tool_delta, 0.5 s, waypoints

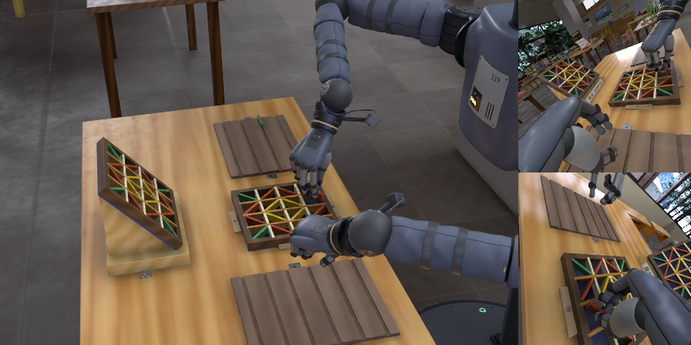R 94 885 1349, -6 100 -1, -55 -4 -83, 1, tips 15 38 124, 23 54 125, 5 54 125, -10 43 56, -22 42 51. L 79 836 1058, -6 94 33, 72 27 -64, 24, tips 15 -27 124, 24 -66 125, 6 -66 126, -10 -40 66, -21 -39 60. Base. Camera 929, -2 53 85, 100 3 0

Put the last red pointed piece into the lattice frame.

R502501507499497501499t501515495i499493497m500493497r500499500l500500500 L500500500500500500499t500499500i500500500m500500500r500500500l500500500 B500500500
